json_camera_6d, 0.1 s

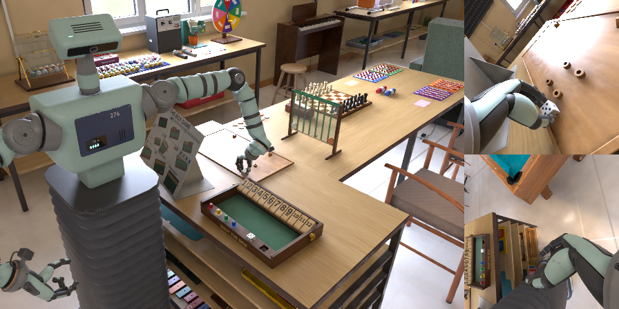R -383 282 929, 44 -19 88, 31 95 6, 28, tips 13 11 104, 13 67 105, 5 37 62. L 55 73 1766, 0 87 49, 71 35 -61, 21, tips 13 -22 105, 20 -56 106, 6 -56 106. Base. Camera 973, 1 -87 -50
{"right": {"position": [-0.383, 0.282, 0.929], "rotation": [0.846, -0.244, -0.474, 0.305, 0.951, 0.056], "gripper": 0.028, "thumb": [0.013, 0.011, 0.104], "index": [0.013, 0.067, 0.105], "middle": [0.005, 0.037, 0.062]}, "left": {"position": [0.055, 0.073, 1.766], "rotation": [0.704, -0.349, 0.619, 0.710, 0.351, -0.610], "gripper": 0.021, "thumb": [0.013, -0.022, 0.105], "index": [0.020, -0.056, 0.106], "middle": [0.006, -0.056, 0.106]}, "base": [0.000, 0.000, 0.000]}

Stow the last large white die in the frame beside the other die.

{"right": {"position": [-0.383, 0.282, 0.929], "rotation": [0.846, -0.244, -0.474, 0.306, 0.950, 0.056], "gripper": 0.029, "thumb": [0.013, 0.011, 0.104], "index": [0.013, 0.067, 0.105], "middle": [0.005, 0.037, 0.063]}, "left": {"position": [0.055, 0.073, 1.766], "rotation": [0.704, -0.349, 0.619, 0.710, 0.351, -0.610], "gripper": 0.005, "thumb": [0.014, -0.033, 0.102], "index": [0.019, -0.053, 0.105], "middle": [0.005, -0.051, 0.104]}, "base": [0.000, 0.000, 0.000]}
